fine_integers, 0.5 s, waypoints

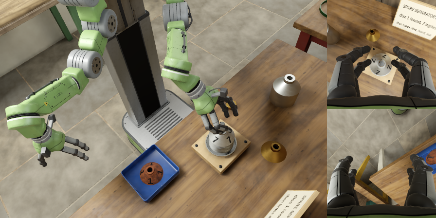R 299 -555 158, 0 0 -100, 59 81 0, 126, tips 18 -74 147, 18 74 147, -18 74 147, -18 -74 147. L 619 -90 196, 59 25 -76, 39 -92 0, 50, tips 19 33 146, 18 -33 147, -18 -33 147, -18 34 147. Base. Camera 889 -471 943, -50 29 -81, 66 74 -14
29889,-55549,15778,-9701,-29845,-22,12610,1842,-7386,14666,1842,7368,14672,-1842,7368,14672,-1842,-7368,14672,61887,-9007,19599,-27763,-5618,-10142,5037,1858,3328,14644,1842,-3309,14688,-1842,-3310,14675,-1842,3364,14666,0,0,0

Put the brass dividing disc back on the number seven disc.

29914,-55549,15772,-9701,-29846,-25,12610,1842,-7381,14668,1842,7362,14674,-1842,7362,14674,-1842,-7362,14674,68972,-3277,20019,-28122,-4685,-10191,5088,1857,3290,14663,1842,-3320,14682,-1842,-3305,14683,-1842,3428,14671,-1,4,3
